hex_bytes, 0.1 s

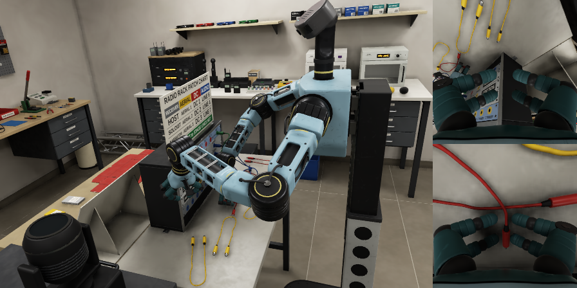R -8 814 1240, 2 100 0, -36 0 -93, 18, tips 19 -17 109, 19 17 109, -19 16 108, -19 -17 108. L -164 570 943, -14 92 36, -93 0 -36, 21, tips 19 18 109, 19 -19 109, -19 -19 109, -19 19 109. Base. Camera 1607, -3 38 92, 100 8 0

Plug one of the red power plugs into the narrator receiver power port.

800800800800800800EC78008207FF8007DF7FF8007D37F38008207FA800800800800800800CF5800800800800800800800800800800800800800800800
